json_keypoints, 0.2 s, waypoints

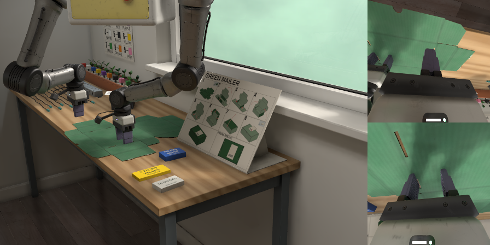R 209 140 795, 0 0 -100, 61 79 0, 50. L 217 348 884, 1 -1 -100, 61 79 0, 0. Base. Camera -1323 -676 1421, 89 32 -31, 33 -94 -3
{"right": {"points": [209.3, 140.0, 915.0, 187.8, 112.5, 795.0, 230.6, 168.0, 795.0]}, "left": {"points": [215.7, 348.9, 1003.8, 223.4, 355.9, 883.9, 211.1, 340.1, 883.8]}, "base": [0.0, 0.0, 0.000]}

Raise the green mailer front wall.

{"right": {"points": [209.2, 138.9, 910.0, 187.8, 111.5, 789.9, 230.5, 166.9, 790.1]}, "left": {"points": [162.2, 383.9, 980.7, 181.2, 382.3, 861.8, 168.7, 366.3, 861.7]}, "base": [-0.6, -0.6, 0.000]}
